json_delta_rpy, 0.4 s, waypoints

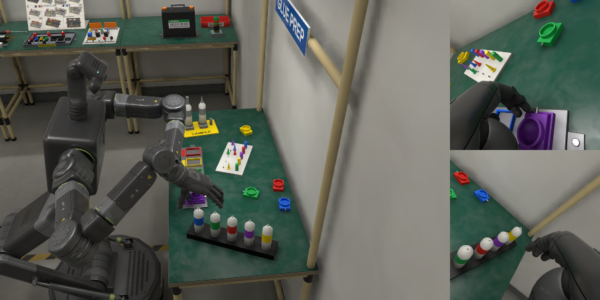R 450 -369 1022, 0 0 -100, 100 9 0, 96, tips 15 -12 123, 21 106 124, 4 106 125, -13 107 122, -28 104 102. L 449 -74 787, 0 2 -100, -81 -58 -1, 60, tips 15 -8 124, 24 -83 126, 6 -84 125, -10 -41 65, -22 -39 59. Base. Camera 423 -1284 1898, 9 80 -60, 99 -11 0

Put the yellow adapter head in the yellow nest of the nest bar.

{"right": {"position": {"x": 0.1, "y": -0.2, "z": -0.2}, "rotation": {"roll": -0.1, "pitch": 0.0, "yaw": 0.0}}, "left": {"position": {"x": 18.6, "y": 30.8, "z": 30.8}, "rotation": {"roll": -0.5, "pitch": 0.1, "yaw": -1.0}, "grip": 0.61, "thumb": {"thumb_x": 0.0, "thumb_y": -2.0, "thumb_z": 0.0}, "index": {"index_x": 0.0, "index_y": 0.1, "index_z": -0.3}, "middle": {"middle_x": 0.0, "middle_y": -0.3, "middle_z": 0.0}, "ring": {"ring_x": 0.0, "ring_y": 1.1, "ring_z": 0.5}, "little": {"little_x": 0.2, "little_y": -0.1, "little_z": 0.3}}}
